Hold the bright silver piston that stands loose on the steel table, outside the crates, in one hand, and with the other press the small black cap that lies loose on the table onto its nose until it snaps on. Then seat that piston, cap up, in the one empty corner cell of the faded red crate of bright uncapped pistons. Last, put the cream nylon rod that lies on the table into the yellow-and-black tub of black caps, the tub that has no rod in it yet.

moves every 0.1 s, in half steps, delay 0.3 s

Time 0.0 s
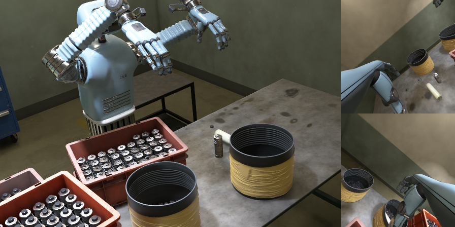C528 R473630579500600500561500421108t516523626i525655627m507655627r489656622l472656603e388627601 L526649675500600500439500579108t516477626i525345627m506345627r489344622l472344603e517651761

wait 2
Rr500488503l500497502
Rr499453501l502470515
Ri501500500r500421477l507429508
Rr502426450l509414472
Rr502459453l504443448
Rr501489478l502479459
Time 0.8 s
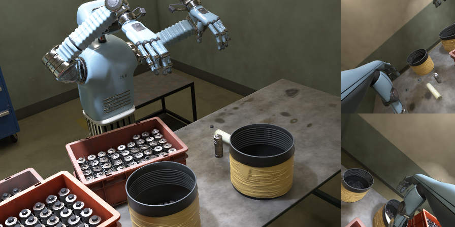C528 R473630579500600500561500421108t516523626i525655627m507655627r488622625l473636615e388627601 L526649675500600500439500579108t516477626i525345627m506345627r489344622l472344603e517651761

Rr501499497l500498480
Rt500499500r500499497l501499493
Rt500500499r500500496l501500495
Rr500500496
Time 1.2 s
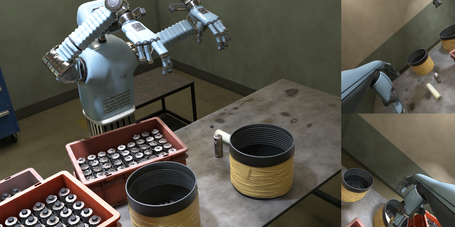C528 R473630579500600500561500421108t516523627i526655627m507655627r490564576l479561569e388627601 L526649675500600500439500579108t516477626i525345627m506345627r489344622l472344603e517651761

Rt500498499 Lr500510503l500502502
Rt500499500r500500498 Lr499542502l502525514
Li501500500r500576481l506568510
Lr502575454l508587476
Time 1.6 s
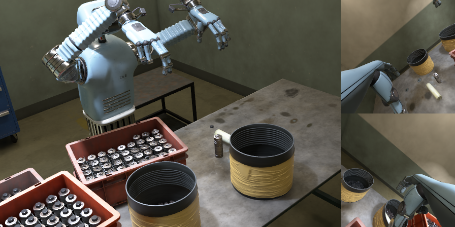C528 R473630579500600500561500421108t516525626i526655627m507655627r490563573l479561563e388627601 L526649675500600500439500579108t516477626i525345627m506345627r489344623l472344603e517651761

Lr502545455l505562447
Lr502515470l502525455
Ll501503481
Lt500501500r500501494
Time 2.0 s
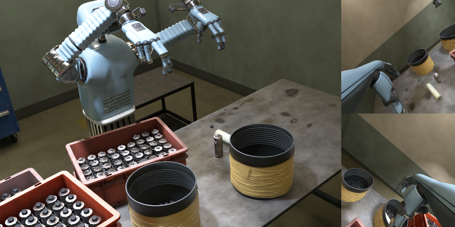C528 R473630579500600500561500421108t516523626i526655627m507655627r490563572l479561563e388627601 L526649675500600500439500579108t516477626i526345627m506345627r489430592l479429599e517651761

Lt500500499l501500497
R502504508500498500500t500508501i500488500m500488500 L503502499499498502500t500493501i500512500m500512500l501499496
R508512518500496500500t500510502 L508506498496496503500t500488502r500500499
R518524538500492500500t500511500i500488500m500488500 L516514495492492502500t500489500i500512500m500512500l501500498
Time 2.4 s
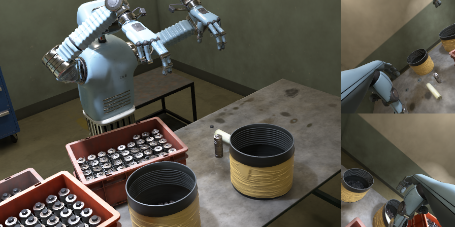C528 R473630579500600500561500421108t516523626i526655627m507655627r490563572l479561563e388627601 L526649675500600500439500579108t516476627i526345627m506345627r490437573l479440567e517651761

R528538557500488500500t500511500i500488500m500488500 L526520494488488505500t500489500i500512500m500512500
R534548570500484500500t500511500i500488500m500488500 L534526492484484507500t500491499i500512500m500512500
R538554579502482501500t500507500i500488500m500488500 L538530489483482509500i500512500m500512500
R541554583502480501500i500488500m500488500 L539532488483480509500i500505500m500505500
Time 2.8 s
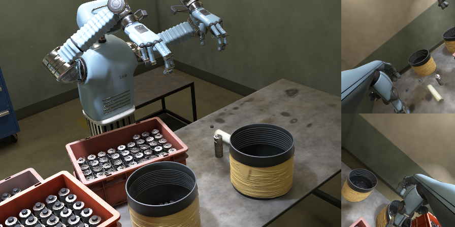C528 R476634585500600500565500424091t516534628i526641627m506641627r490563572l479561563e388628600 L529651673498600496435502576089t516464628i526359627m506359627r490437571l479439563e518654760

R540556584502480501500t500504499i500488500m500488500 L541532489482480508500t500496499i500503500m500504500
R540556584502480501500t500509500i500488500m500488500 L541532489482480508500t500496500
R539556582502480501500t500512500i500490500m500489500 L541532489482480508500t500495500
R539556582502480501500t500512500i500495500m500495500 L539534488482480508500t500495500i500501500
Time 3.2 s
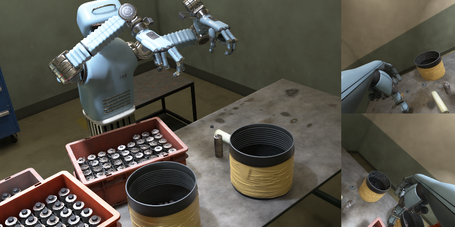C528 R485646602500600500575500434066t516542628i526625627m506625627r490563572l479561563e393632599 L537657670492598482425506566070t516457628i526371627m506371627r490437571l479440563e520665759

R539556582500482500500t500512499i500497500m500497500 L539534488482480508500t500495500
R540556584501482498500t500512499 L538534489482480508500i500504500m500503500r500500499l501500499
R540556584503480499500t500502500i500497500m500497500r500500499 L538534489482480508500t500499500i500501500m501500500r500500501l501500500
R539556582502480501500t500509500i499492499m500492499r500500496l501500498 L539532488481480510500t500499500i500499500r500500501
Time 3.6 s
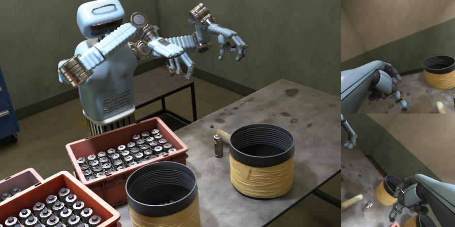C528 R494658621499600500584501445043t516555628i526614627m506614627r490563572l479561563e401636600 L546665667490594467415509552063t516452628i526372627m506373627r490437571l479440563e520676758

R539556582500480500500t500504500i500498500m500498500r500500499l501500500 L539532488481480510500
R541556583500480500500t501513498i499495499m500495498r500500497l501500498 L539534488482480508500m500499500
R540558580503482499500t500502499i500503500m500503500r500500501l501500501 L539534488482480508500
R537564573503486499500t500497500i500504501m500504501e550542526 L539534488482480508500
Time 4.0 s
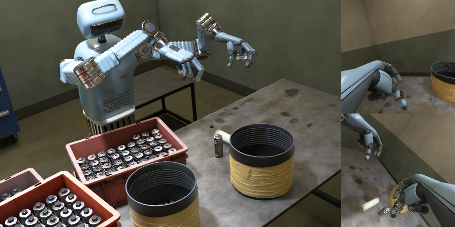C528 R503671639498600500591501458027t516565628i525608627m506608627r491563570l479561561e412641604 L555672664489587452408509538060t516450628i526373627m507373627r491437572l479440563e519685757

R537572565500490500500i501505501l500500502 L537534487482480508500
R537580553500494500500t500497500 L537534487482480508500
R535588545501496498500 L538534489480480507500
R532592537 L537534487480480507500
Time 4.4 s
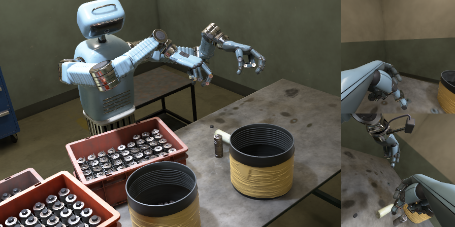C528 R511685656498600500595502470027t516568627i525611628m506611627r491563571l480561562e424648610 L564679660491579439403506522060t516449628i526373627m507373627r491437572l479440563e517694754

R528590532 L537534487481480510500
R521588523 L537532487481480510500
R513586514 L537534487482480508500
R506580506e504554509 L535532487483482509500
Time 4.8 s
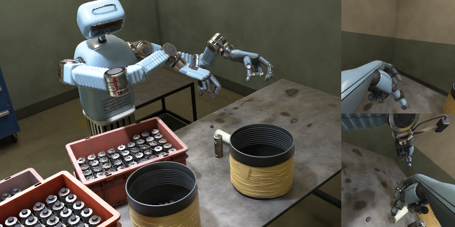C528 R519704666498600500596502472030t516566627i526612628m506612628r491563572l479561563e433658617 L573686657497568427400502507060t516449628i526373627m507373627r491437572l479440563e515703749

R502572501e500552504 L530528487484484507500
R500558500 L524524490488486505500
R499542497 L517516494491488504500
R498524499 L511508497494492503500
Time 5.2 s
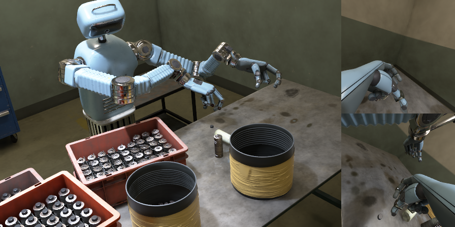C528 R522723669498600501596502472030t516566627i526612628m506612628r491563572l479561563e436669621 L582693654503558419400494493060t516449628i526373627m507373627r491437572l479440563e512710743

hold
R498502499
hold
hold
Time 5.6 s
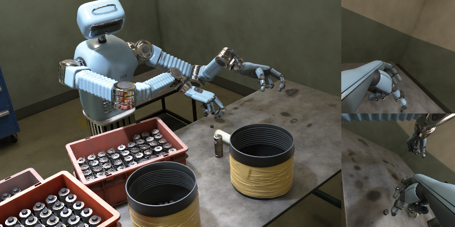C528 R522731669498600501596502472030t516566627i526612628m506612628r491563572l479561563e436675621 L586696652507553415401491486060t516449628i526373627m507373627r491437572l479440563e511713738

hold
hold
L497496501
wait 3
R499512502
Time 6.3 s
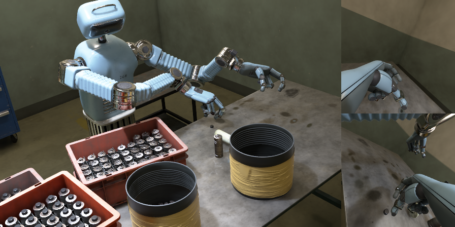C528 R522731669498600501596502472030t516566627i526612628m506612628r491563572l479561563e436675621 L586696653507553416401491486060t516449628i526373627m507373627r491437572l479440563e511713738

R499524502
R499538502 L500500500
R500542500
R500538500
R499530502
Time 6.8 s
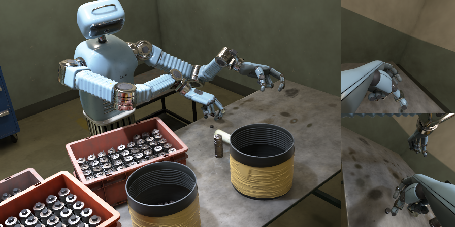C528 R522734669498600500596502472030t516566627i526612628m506612628r491563572l479561563e436677622 L586696653507553416401491486060t516449628i526373627m507373627r491437572l479440563e511713738

R499520502
R497512501
R498506499
hold
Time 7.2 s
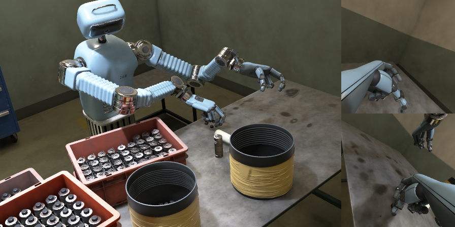C528 R522742669498600500596502472030t516566627i526612628m506612628r491563572l479561563e436682623 L586696652507553416401491486060t516449628i526373627m507373627r491437572l479440563e511713738

hold
Rt500503501i500495500m500495500
Rt500505501
Rt500506500i500495500m500495500
Rt500505499i500495500m500495500
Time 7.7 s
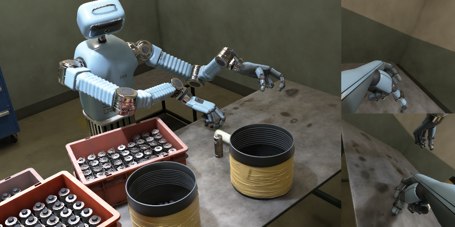C528 R522744669499600501596501472030t516566627i526612627m506612628r491563572l479561563e436683623 L586696653507553416401491486060t516449628i526373627m507373627r491437572l479440563e511713738

Ri500495500m500495500
Ri500495500m500495499
Ri500495500m500495500
Rt499497501i499495500m501500500
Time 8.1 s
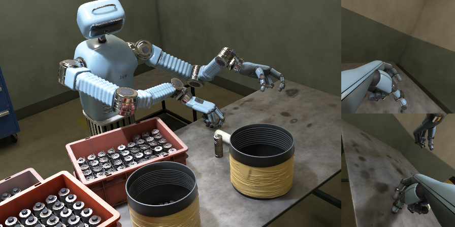C528 R522744669499600501596501472018t517572627i526607627m506606628r491563572l479561563e436683623 L586696653507553416401491486060t516449628i526373627m507373627r491437572l479440563e511713738

Rt499495501i499494500
Rt500502499i499500500m500499499
Rt500506498i500501500m500497499r500500497l501500497
Ri500501500r500499496
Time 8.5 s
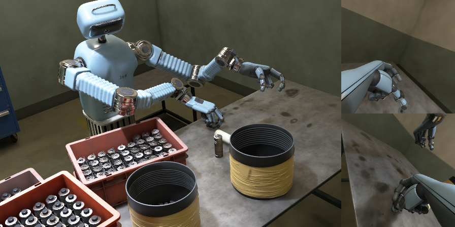C528 R522744669498600501596502472011t517574627i526601627m507601628r491563572l479561563e436683623 L586696653507553416401491486060t516449628i526373627m507373627r491437572l479440563e511713738

Ri500499500l501500496
R500500500r500500496l501500497
Rr499500496l501500497
Rl500500497
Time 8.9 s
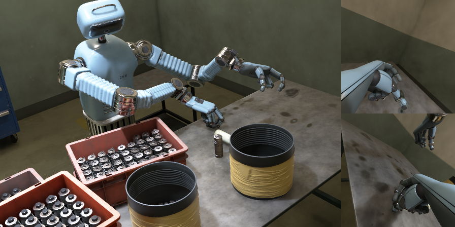C528 R522744669498600501596502472010t516575626i525600627m507601627r491563569l479561560e436683623 L586696653507553416401491486060t516449628i526373627m507373627r491437572l479440563e511713738

Rr499501497l500500497
hold
hold
Rt501503499r500501498e503484502
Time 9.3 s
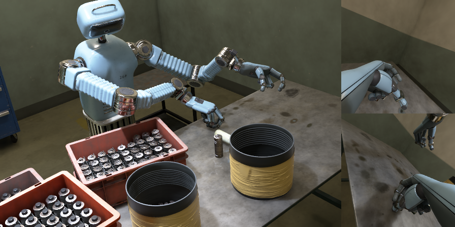C528 R522744669498600501596502472009t516575626i526600627m507601627r491562565l479561556e436683623 L586696653507553416401491486060t516449628i526373627m507373627r491437572l479440563e511713738

Re515450506
Re522424510
Re527416522
Re524416530
Re522418538
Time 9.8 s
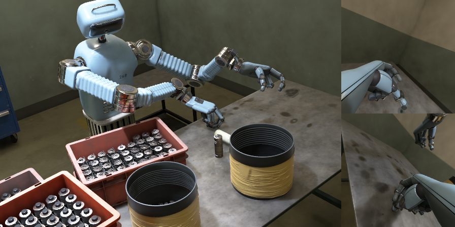C528 R522744669499600501596501472009t517575626i526600627m507601627r491563562l479562554e437678624 L586696652507553416401491486060t516449628i526373627m507373627r491437572l479440563e511713738

Re522422547
Re521432553
Re515436554
R500496500
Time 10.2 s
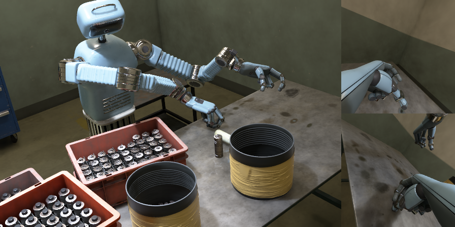C528 R522744669499600501596501472009t517575626i526600627m507601627r491563562l479561554e442659630 L586696653507553416401491486060t516449628i526373627m507373627r491437572l479440563e511713738

R500490500e502476517
R498476499e498474508
R498462499e491468500
R499446493 L489498499
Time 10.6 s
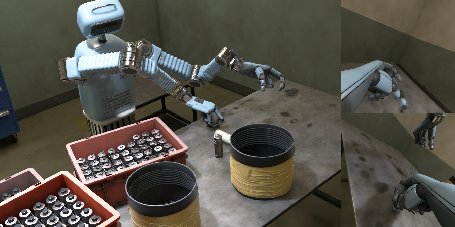C528 R522743669499600501596502472009t517575626i526600627m507601627r491563562l479561554e446647639 L586696653507553415401491486060t516449628i526373627m507373627r491437572l479440563e511713738

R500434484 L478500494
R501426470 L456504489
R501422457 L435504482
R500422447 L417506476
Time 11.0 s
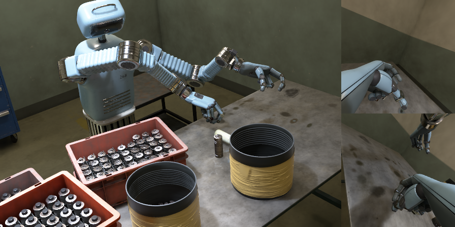C528 R522736668499600501596501472009t517575626i526600627m507601627r491563562l479561554e444640640 L585696652507553415401491486060t516449628i526373627m507373627r491437572l479440563e511713738

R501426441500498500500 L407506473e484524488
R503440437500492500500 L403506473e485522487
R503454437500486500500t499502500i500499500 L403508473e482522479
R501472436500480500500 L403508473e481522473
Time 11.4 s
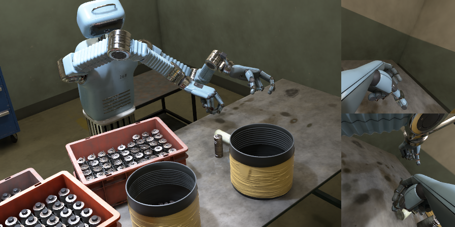C528 R522719660499600501596502472009t517575626i526600627m507601627r491563562l479561554e436627635 L572697649507553415401491486060t516449628i526373627m507373627r491437572l479440563e508718737

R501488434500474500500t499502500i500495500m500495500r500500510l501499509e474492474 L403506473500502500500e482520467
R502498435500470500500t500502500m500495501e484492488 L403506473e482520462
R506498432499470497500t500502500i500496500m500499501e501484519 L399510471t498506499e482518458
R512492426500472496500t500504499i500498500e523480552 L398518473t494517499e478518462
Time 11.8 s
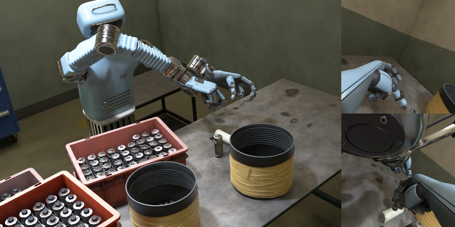C528 R523709646498600501598502482005t516578626i525599627m507599627r491563562l479561554e428621629 L551699643508553415401491485060t516449628i526373627m507373627r491437572l479440563e504723732

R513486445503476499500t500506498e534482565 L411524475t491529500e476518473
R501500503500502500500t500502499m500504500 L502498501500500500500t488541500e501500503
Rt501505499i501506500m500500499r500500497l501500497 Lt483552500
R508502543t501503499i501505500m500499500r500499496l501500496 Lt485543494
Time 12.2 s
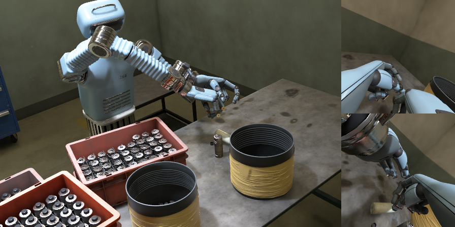C528 R521711632500600500600501508000t516579627i525588627m506589627r491563572l479560563e425621626 L534700638512552415402492482030t525419625i526373627m507373627r491437572l479440563e500726723

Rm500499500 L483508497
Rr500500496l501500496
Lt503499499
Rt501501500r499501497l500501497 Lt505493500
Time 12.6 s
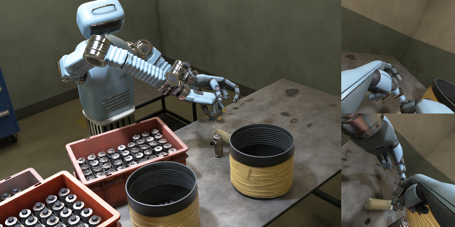C528 R522711628503600498600497507000t515579626i524588627m507592626r491563569l479560561e421626617 L536698640513551415402492480059t513447628i526373627m507372627r491437572l479440563e501726723

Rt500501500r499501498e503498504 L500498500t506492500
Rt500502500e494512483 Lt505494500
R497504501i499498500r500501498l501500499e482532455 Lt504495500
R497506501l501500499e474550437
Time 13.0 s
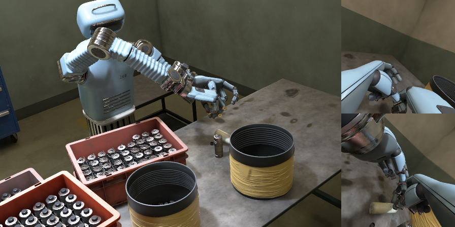C528 R522711632500600500600500507000t516581626i526593627m507593627r491562565l479561557e424621625 L535700639512552415402492482067t512456627i526373627m507372627r491437572l479440563e500726723

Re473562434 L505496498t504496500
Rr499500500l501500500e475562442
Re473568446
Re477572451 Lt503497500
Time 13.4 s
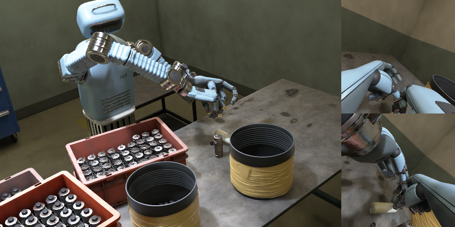C528 R522711633499600500600501506000t516581626i525594627m507593627r491563563l479562555e422626618 L534700639511552415402492483062t515451628i526373627m507372627r491437572l479440563e500726724

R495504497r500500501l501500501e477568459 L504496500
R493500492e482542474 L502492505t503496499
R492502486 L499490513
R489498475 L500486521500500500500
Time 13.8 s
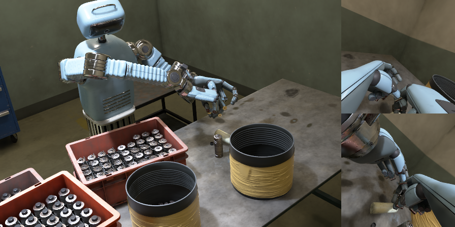C528 R522711633498600501600502506000t516581626i525594628m507593627r490563563l479562555e418639608 L534700639511552415402492483061t516450628i526373627m507372627r491437572l479440563e500727724

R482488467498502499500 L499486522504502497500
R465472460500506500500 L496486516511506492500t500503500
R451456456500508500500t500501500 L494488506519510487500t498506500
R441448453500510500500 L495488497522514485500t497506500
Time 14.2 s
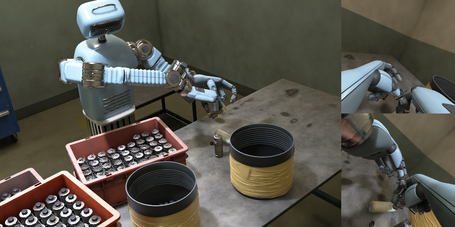C528 R521710631499600500600501507000t516581626i525593627m507593627r491563564l479562556e415644605 L534699641511552415402493483056t518445628i526373627m507372627r491437572l479440563e500726725

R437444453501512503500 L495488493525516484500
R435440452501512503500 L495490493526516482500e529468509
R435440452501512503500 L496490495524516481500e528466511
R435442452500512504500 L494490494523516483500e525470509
